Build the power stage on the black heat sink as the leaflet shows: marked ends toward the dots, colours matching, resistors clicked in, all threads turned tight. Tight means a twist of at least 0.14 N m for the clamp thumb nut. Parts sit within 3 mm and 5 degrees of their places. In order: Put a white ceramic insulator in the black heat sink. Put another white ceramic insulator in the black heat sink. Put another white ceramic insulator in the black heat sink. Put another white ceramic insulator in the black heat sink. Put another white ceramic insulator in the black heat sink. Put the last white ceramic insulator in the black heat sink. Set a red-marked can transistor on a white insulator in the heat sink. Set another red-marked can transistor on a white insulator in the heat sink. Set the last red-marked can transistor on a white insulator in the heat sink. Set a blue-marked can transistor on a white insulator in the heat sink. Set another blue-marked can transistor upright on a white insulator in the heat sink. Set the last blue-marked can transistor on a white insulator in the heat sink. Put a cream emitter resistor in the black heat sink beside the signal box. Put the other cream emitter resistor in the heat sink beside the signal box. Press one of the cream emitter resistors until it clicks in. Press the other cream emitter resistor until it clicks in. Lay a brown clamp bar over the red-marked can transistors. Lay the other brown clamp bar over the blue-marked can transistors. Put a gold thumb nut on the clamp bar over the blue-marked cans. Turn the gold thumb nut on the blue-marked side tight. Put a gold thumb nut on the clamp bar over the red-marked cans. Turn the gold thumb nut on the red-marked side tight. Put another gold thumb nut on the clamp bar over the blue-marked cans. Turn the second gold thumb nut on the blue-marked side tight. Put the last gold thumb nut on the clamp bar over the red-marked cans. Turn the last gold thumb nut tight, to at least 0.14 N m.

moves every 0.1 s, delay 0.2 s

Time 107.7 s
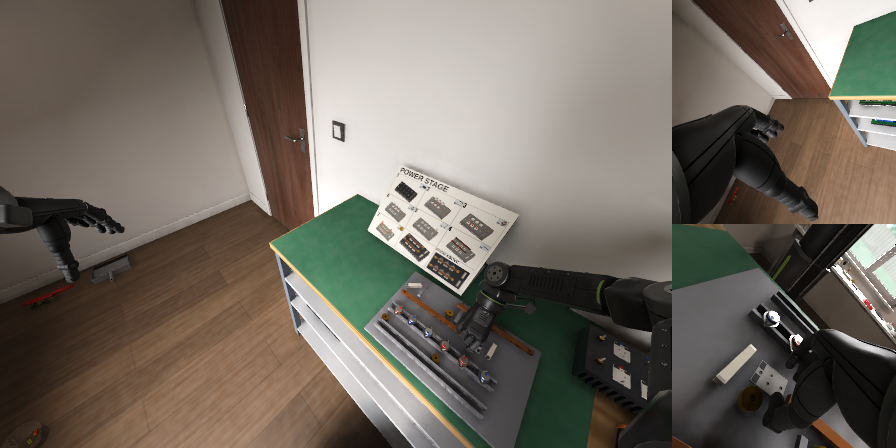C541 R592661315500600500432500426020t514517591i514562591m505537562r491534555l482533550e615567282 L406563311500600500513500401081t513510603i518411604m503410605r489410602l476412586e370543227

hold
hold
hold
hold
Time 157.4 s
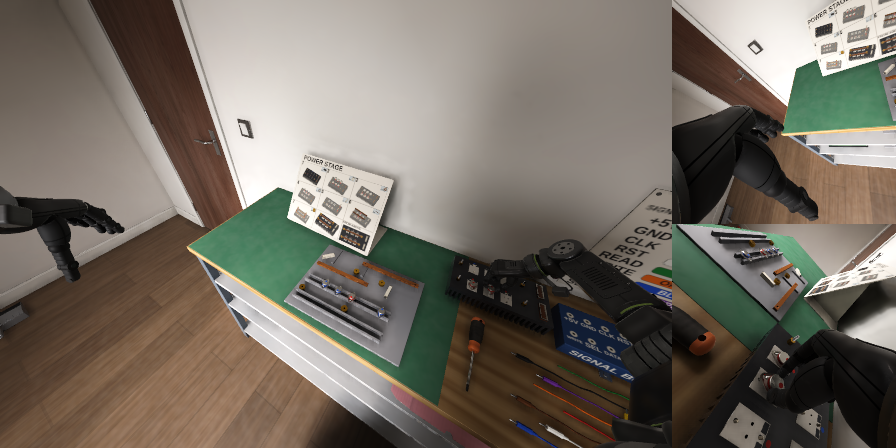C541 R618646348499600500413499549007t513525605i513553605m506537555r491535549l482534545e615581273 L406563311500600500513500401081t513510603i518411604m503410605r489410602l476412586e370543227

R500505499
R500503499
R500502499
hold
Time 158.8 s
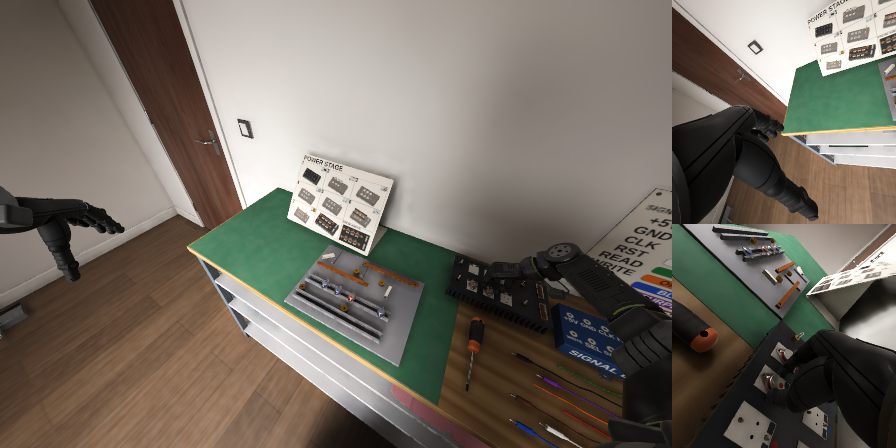C541 R618648348499600500413499549010t513524605i513554605m506537555r491535549l482534545e614582274 L406563311500600500513500401081t513510603i518411604m503410605r489410602l476412586e370543227

Rt500497500i500503500
Rt500494500i500506500m500500501r500500501l500500501
Ri500506500m500500502r500498503l500500502
Ri500504500m499500505l500500503
Rm499499506r500499503
Rm500500505
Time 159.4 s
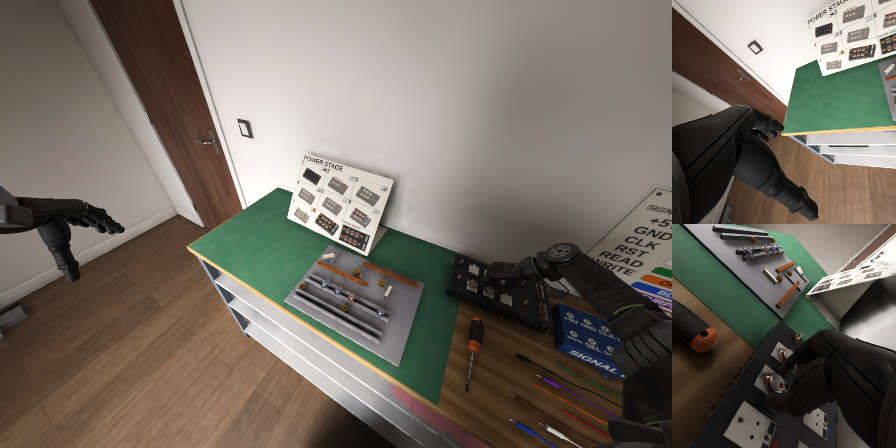C541 R618648348499600500413499549018t512518605i513560605m506537556r491534551l482534546e614582274 L406563311500600500513500401081t513510603i518411604m503410605r489410602l476412586e370543227

Rm500500503r500500502l500500501
hold
Rr500500502l500500501
R500498499
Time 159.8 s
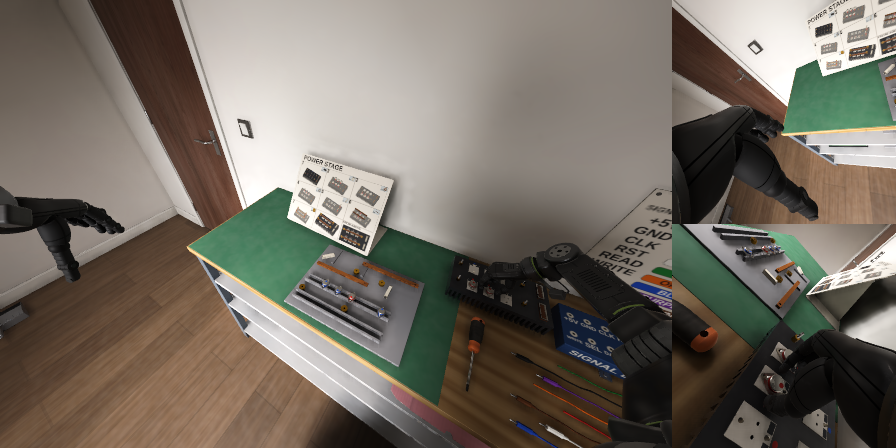C541 R618648348499600500413499549019t512518605i513561605m505537562r491534554l481534548e614582274 L406563311500600500513500401081t513510603i518411604m503410605r489410602l476412586e370543227

R500494499
R500489499
R498482498l501499500
R494476498500499500500
R479477498500498500500
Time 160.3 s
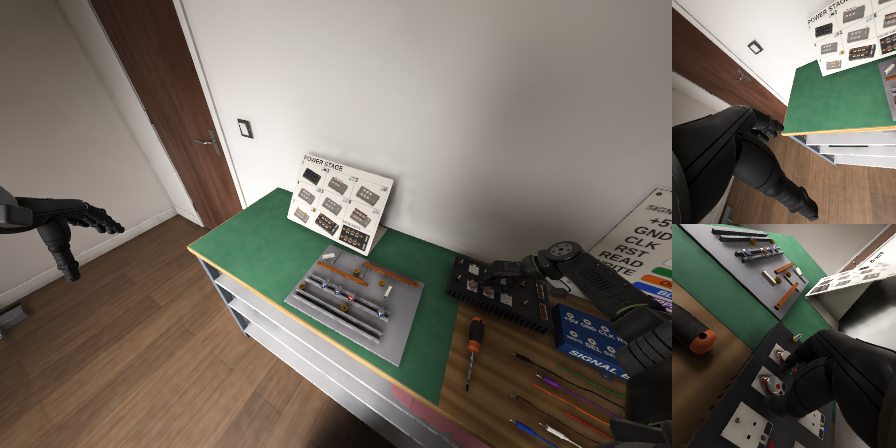C541 R618645348499600500413499549019t512518605i513561605m505537562r491534555l482534549e615581273 L406563311500600500513500401081t513510603i518411604m503410605r489410602l476412586e370543227

R462481499500496500500l500500501
R447488499500494500500l500500501
R439494498500493500500e503496497
R435497498500492500500
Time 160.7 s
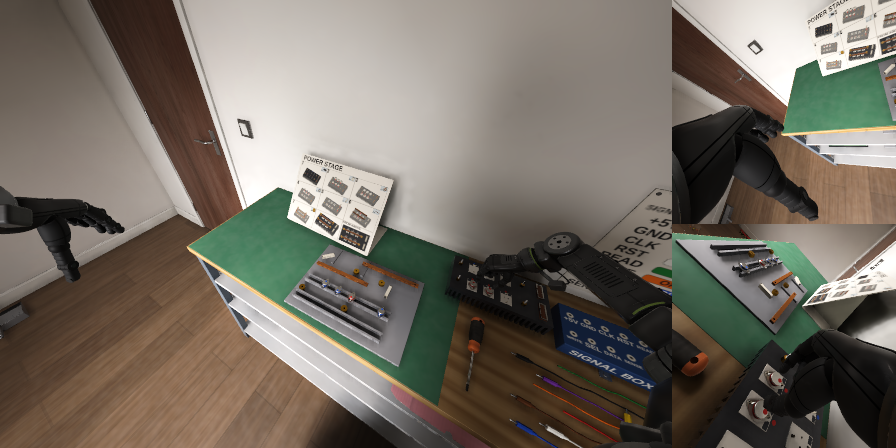C540 R608639348500600500411500545019t512518605i513561605m505537562r491534555l482533550e618577270 L406563311500600500513500401081t513510603i518411604m503410605r489410602l476412586e370543227

R434499498500492501500
R433499498500492501500
R434499498500493501500
R434499499500493501500
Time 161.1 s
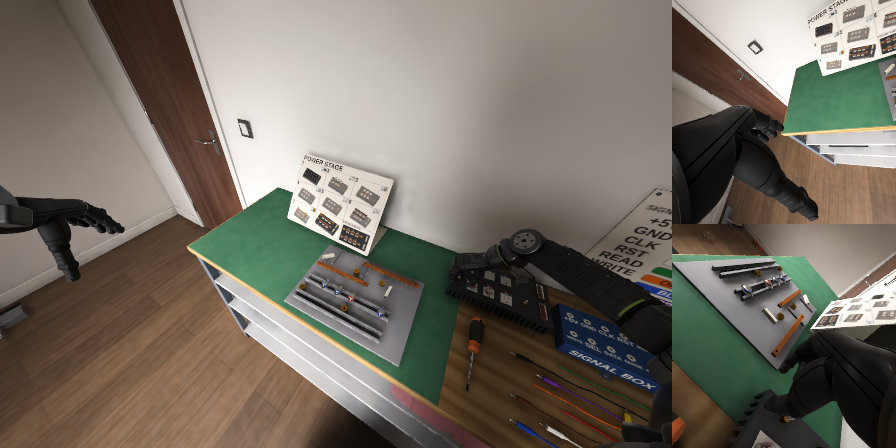C541 R586638348500600500407500537019t512518605i513561605m505537562r491534555l482533550e617578271 L406563311500600500513499401081t513510603i518411604m503410605r489410602l476412586e370543227

R434499499500493500500
R434500499500492500500
R434499498501492500500
R435499498501492501500e477514523
